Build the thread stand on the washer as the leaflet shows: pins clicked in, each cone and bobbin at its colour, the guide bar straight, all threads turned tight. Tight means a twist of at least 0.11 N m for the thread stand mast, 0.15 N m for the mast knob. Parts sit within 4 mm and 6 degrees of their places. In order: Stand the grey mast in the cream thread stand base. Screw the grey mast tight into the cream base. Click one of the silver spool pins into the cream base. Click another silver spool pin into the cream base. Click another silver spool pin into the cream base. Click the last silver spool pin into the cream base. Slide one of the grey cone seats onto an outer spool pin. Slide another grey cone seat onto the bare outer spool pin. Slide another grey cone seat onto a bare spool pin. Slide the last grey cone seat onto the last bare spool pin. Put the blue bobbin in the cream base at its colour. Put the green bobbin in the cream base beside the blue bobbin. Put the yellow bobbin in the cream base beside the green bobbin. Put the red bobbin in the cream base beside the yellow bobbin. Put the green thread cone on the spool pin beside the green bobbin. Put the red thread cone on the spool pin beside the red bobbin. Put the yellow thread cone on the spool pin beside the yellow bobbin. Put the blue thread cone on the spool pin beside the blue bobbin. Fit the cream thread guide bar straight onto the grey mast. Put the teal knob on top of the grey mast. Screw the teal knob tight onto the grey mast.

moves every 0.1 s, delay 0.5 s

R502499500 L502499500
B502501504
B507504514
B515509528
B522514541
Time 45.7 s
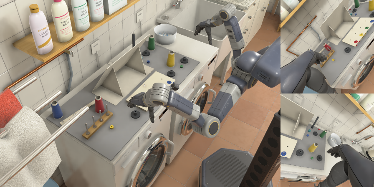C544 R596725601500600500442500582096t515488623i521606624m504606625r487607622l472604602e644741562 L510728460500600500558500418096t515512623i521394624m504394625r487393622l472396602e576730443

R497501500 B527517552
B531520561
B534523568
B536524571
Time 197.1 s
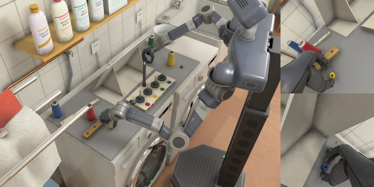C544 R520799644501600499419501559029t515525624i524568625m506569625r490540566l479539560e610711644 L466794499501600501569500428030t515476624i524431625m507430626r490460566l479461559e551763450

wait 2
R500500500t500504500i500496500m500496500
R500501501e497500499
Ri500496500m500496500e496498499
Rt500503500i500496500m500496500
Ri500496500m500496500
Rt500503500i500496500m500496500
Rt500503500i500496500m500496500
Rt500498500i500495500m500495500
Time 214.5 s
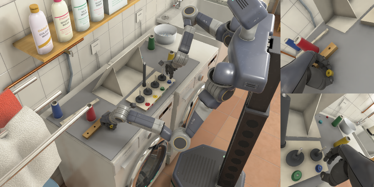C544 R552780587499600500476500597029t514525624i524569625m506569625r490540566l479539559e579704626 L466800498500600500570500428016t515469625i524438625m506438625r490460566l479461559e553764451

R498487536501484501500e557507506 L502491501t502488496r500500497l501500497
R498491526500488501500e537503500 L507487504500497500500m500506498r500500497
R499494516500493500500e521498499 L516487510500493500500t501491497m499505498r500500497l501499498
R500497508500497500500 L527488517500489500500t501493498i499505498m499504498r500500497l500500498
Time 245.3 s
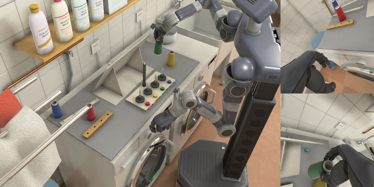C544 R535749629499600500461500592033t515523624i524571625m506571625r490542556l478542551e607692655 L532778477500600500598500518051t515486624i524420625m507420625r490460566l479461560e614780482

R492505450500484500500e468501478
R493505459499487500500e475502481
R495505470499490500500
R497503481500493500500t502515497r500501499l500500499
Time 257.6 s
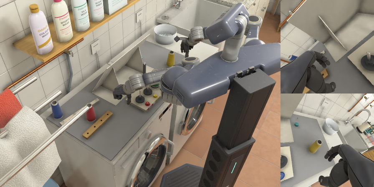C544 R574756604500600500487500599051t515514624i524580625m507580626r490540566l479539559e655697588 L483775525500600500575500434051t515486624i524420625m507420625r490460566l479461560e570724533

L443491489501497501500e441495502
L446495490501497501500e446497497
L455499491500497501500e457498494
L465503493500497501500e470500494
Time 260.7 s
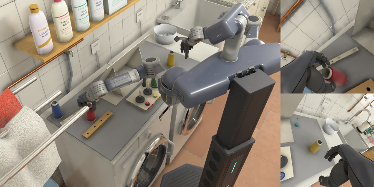C544 R574756604500600500487500599051t515514624i524580625m507580626r490540566l479539559e655697588 L436780516500600500581501441051t515486624i524420625m507420625r490460566l479461560e521727535

R486514532501472500500e508510498 Lt500498500i499500500m499499500r500500499
R485515534501470501500 Lt501492498i499501499m499500499r500500497l500499498
R485514535500470501500 Lt502486497i499504498m500503498l501500497
R485514534500471501500 L500500499i499506498m500505498r500500497l501500497
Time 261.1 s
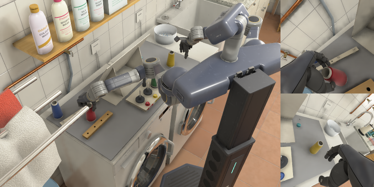C544 R572757607500600499479501598051t515514624i524580625m507580626r490540566l479539559e656698587 L436780516500600500581501441041t515482624i524425626m507425625r490460566l479461560e521727535

R485513532501472501500 Lt501486497i499510498m500508498r500500497l501499498
R487511527501476501500 Lr500500497l501500498
R490509521501482501500e482514503 L501499499r500500497l500500498
R494505513501488501500 L502494499m500506498r500500497l500500498
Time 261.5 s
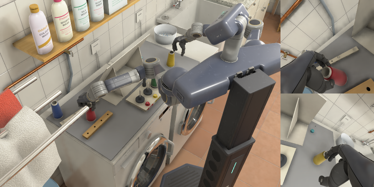C544 R566763621501600499441501581051t515514624i524580625m507580626r490540566l479539559e659703587 L436780516500600500581500441035t515477624i524428625m506428625r490460564l479461558e521727535

R497502507501493501500 L503488500
R499501502500497501500 L512482504t500486497r500499498l500499498
R500500499500499500500 L523478509500501500500e521490508
R501499499 L535474515500502499500e533485511
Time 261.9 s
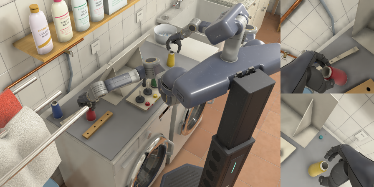C544 R560769635501600499415501552051t515514624i524580625m507580626r490540566l479539559e653711588 L436780516500600500581501441033t515477624i524429625m506429625r490460561l479460555e521727535

L543472519500502499500r500499499l500499499e543485510
L546472520500502500500e549488506
L547473519500502500500e552488502
L548474519500503499500i499508499r499499499e552488498
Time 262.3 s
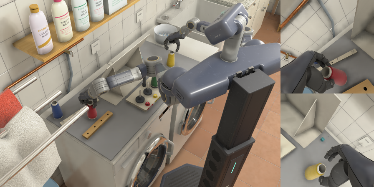C544 R558770638500600500410500544051t515514624i524580625m507580626r490540566l479539559e650714589 L439775518500600500581501441033t515477624i524429625m506429625r490460558l479460553e524726536

L548475519500503499500e554490493
L549477520500502499500e557491487
L550480520500503500500e557493480
L550486521500504500500e555499474
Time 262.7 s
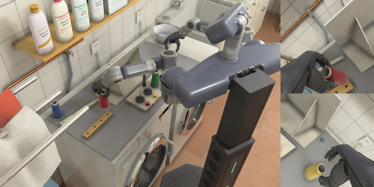C544 R558770638500600500410500544051t515514624i524580625m507580626r490540566l479539559e649714589 L458763526499600500579501439033t514477624i524429625m506429625r490459557l478459552e542720540

L549491521500505499500e549502471
L541497518500505499500e538504473
L530501514500504500500e527505477
L519503509500503500500e517504484
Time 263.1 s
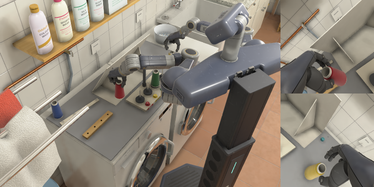C544 R558770638500600500410500544051t515514624i524580625m507580626r490540566l479539559e649714589 L480752535500600500577500436033t514477624i524429626m506429625r490458556l478458551e567715537

L512503505500503499500
L507503503
L504501502
L502500500
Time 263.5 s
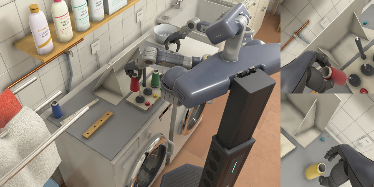C544 R558770638500600500410500544051t515514624i524580625m507580626r490540566l479539559e649714589 L500749544500600500572500431033t514477624i524429626m506429625r490458556l478458551e589716524

hold
hold
hold
hold
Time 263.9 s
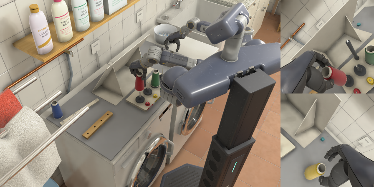C544 R558770638500600500410500544051t515514624i524580625m507580626r490540566l479539559e649714589 L505751547500600500570500428033t514477624i524429626m506429625r490458556l478458551e595717519

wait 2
L499499497
hold
R499499498
Lt502485497m500506499r500499499l500500499
hold
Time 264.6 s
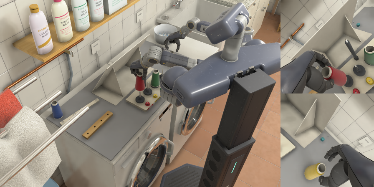C544 R558770638500600500410500544051t515514624i524580625m507580626r490540566l479539559e649714589 L505751547501600500570500428033t514477624i524429626m506429625r490458556l478458551e595717519

L499500499
R499504499 L500503499
R499510499 L501508500500501501500
R499514498 L501518500
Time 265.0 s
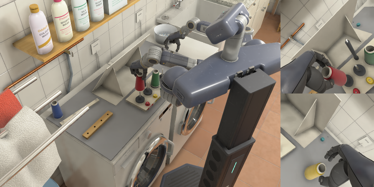C544 R558770638500600500410500544051t515514624i524580625m507580626r490540566l479539559e649714589 L505751547501600500570500428033t514477624i524429626m506429625r490458556l478458551e595717519

R499515498 L500528499
R500514498 L499532498e501517493
R500512499 L499532498
R500507499 L500524498
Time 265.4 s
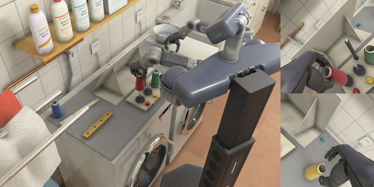C544 R558772638500600500410500544051t515514624i524580625m507580626r490540566l479539559e649715589 L505752547500600500570500428033t515477624i524429626m506429625r490457556l478458551e595718519

L500515498
L500511498
L500509499
L500505499
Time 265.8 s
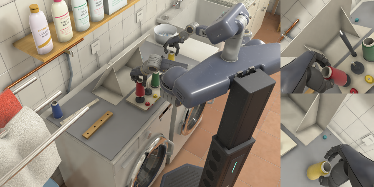C544 R558778638500600500410500544051t515514624i524580625m507580626r490540566l479539559e648718588 L505765548500600500569500428033t515477624i524429626m506429625r490457556l478458551e596725515

hold
hold
L499500499500501500500t501492499i499505499m500504499
L499500499500502500500t500499500i500501500m500501500
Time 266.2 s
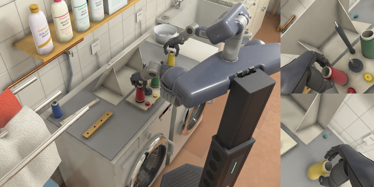C544 R558780638500600500410500544051t515514624i524580625m507580626r490540566l479539559e648720588 L505772547500600500569500428033t515477624i524429626m506429625r490457556l478458551e596730512

L499500499500502500500t500501500i500499500m500499500
Lt500502500i500497500m500497500
L500500498t500503500i500496500m500496500
L500499498t500506500i500493500m500494500r500501502l500501501
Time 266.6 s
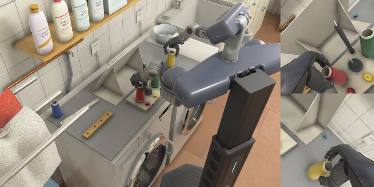C544 R558780638500600500410500544051t515514624i524580625m507580626r490540566l479539559e648720588 L505773547500600500569500428033t515477624i524429626m506429625r490457556l478458551e596731512

L500492498t500505500i500495500r500501504l500501503
L499485499i500498500l501502506
L499482499r500501506l501500504
L500483499r500500504l501500502e500487507
